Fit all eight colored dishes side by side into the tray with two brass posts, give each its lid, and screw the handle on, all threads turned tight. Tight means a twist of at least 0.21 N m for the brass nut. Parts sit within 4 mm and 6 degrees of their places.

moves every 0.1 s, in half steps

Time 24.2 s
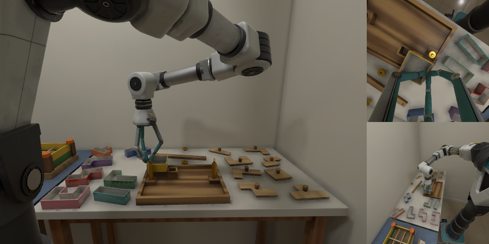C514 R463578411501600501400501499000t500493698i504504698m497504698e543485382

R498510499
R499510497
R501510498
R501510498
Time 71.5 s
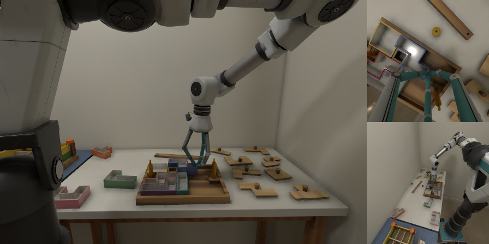C514 R511582408494600506600506505000t500492698i502503700m496503699e567459352

R497512498
R497512498
R497510498
R497510498
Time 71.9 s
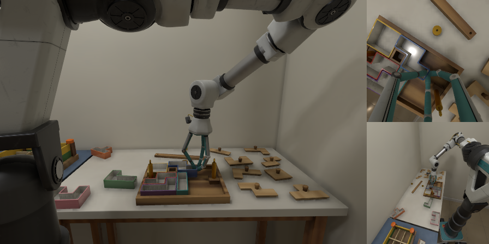C514 R511585408494600506600506505000t500492698i502503700m496503699e567460354

R497510498
R497510498
R497506498
R499496497
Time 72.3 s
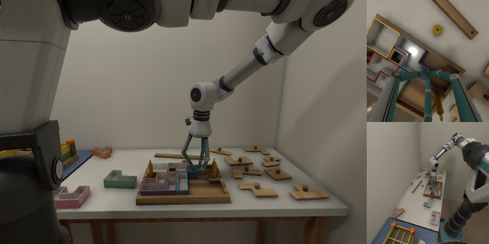C514 R510587408494600506600506505000t500492698i502503700m496503699e567460356

hold
hold
hold
R497496498
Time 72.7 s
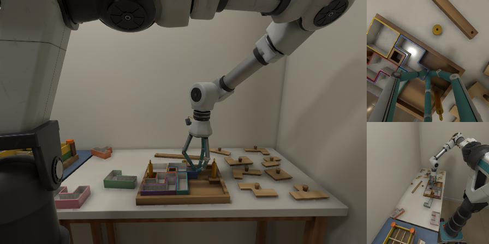C514 R511586408494600506600506505000t500492698i502503700m496503699e567460355

hold
R497498498t500526488i466479478m533481480
Rt500512495i484490492m516491493
Rt500499500i500500501m500500501
Ri501501500m499501500
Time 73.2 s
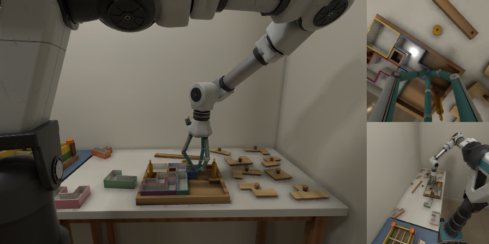C514 R511586408494600506600506505000t500491698i503503700m495503699e567460355

Rt500499500i501501500m499501500
Rt500499500i501501499m499500499
Rt500497499i502501499m498501499
Rt500489500i511506499m491505500
Rt500488501i513506500m489506501
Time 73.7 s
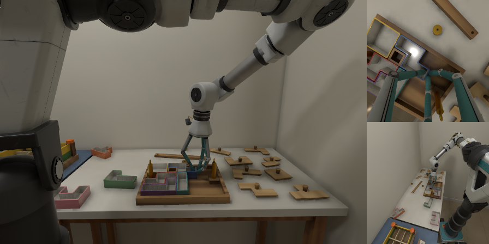C514 R511587408494600506600506505013t500484698i509507699m490506699e567460355

Rt500494501
Rt500500501m496502500
R497484498
R497464498
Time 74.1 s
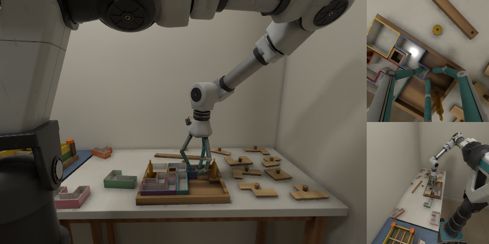C514 R510586408494600506600506505030t500479700i518511700m482511699e567460355

R477448508499502497500
R450440520499506497500
R416448535498512499500
R393462547500518500500
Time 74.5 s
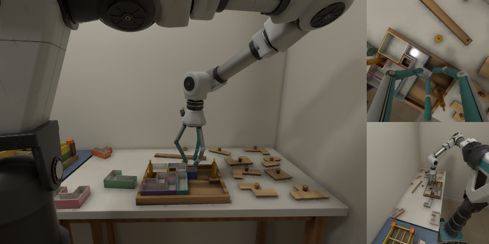C514 R505578410495600506600505503030t500479700i518511700m482511699e566461358

R378476553500520500500
R373484554501520498500
R373488554501520498500
R372490556500520500500
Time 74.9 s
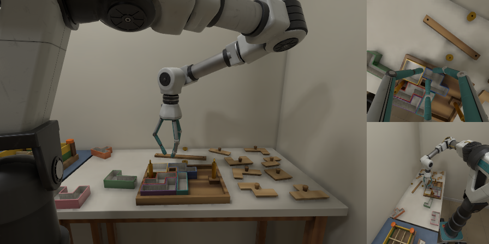C514 R481573421496600506599505489030t500479700i518511700m482511699e558470379

R373492554500520500500e422540617
R373494554500520500500
R375496554501520498500
R375498554501520498500
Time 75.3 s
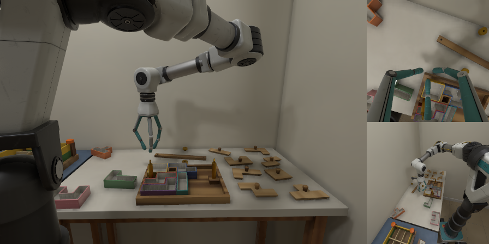C514 R461573431497600506598504478030t500479700i518511700m482511699e542478401

R374500553503520499500
R373502554502520501500
R374504553502520501500
R375506554502520501500e385520561
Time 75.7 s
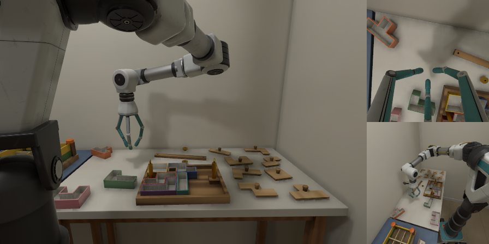C514 R439573441498600506594504466030t500479700i518511700m482511699e521484416

R375510554503520499500
R375514554503520499500
R383522549503520499500
R395526544502518501500
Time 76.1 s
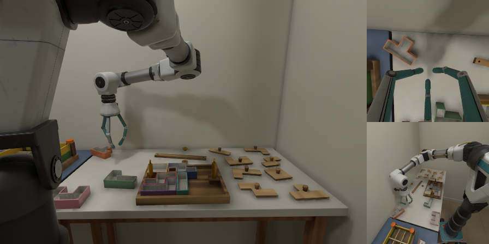C514 R414576453500600507588503453030t500479700i518511700m481511699e498488426

R425532531502512501500
R459534516
R486526504
hold
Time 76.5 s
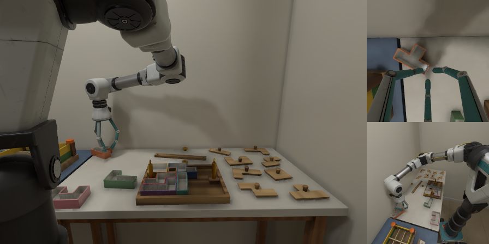C514 R404583457501600507586503448030t500479700i518511700m481511699e487492427

hold
hold
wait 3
R500498496
hold
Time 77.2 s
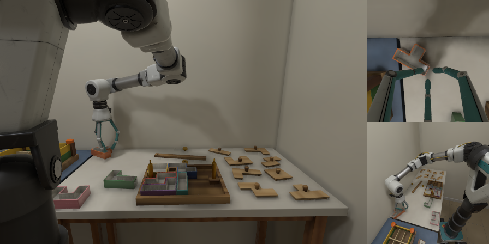C514 R404583457500600507586504449030t500479700i518511700m481511699e488492427

R500498496
hold
hold
R498512499t500505500i496497500m503498500
R498524499t500506500i495497500m504498500
